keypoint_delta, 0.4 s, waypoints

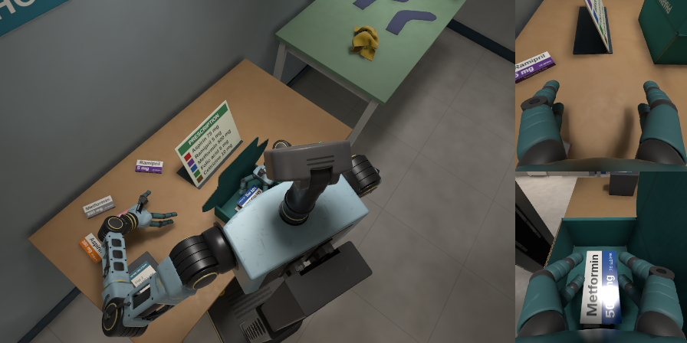R 105 1219 549, -51 57 -65, -79 0 61, 47, tips 19 -32 131, 19 32 131, -19 32 131, -19 -32 131. L -228 1227 493, 49 61 62, 79 -1 -62, 112, tips 19 66 131, 19 -65 131, -19 -66 131, -19 65 131. Base. Camera 2105, 10 88 47, 99 -11 0

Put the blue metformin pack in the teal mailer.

R500518498496501503503501498t500500499i500500499m500493499r500508499 L481473579465501568423499492t500500500i500500500m500499500r500501500 B500500500
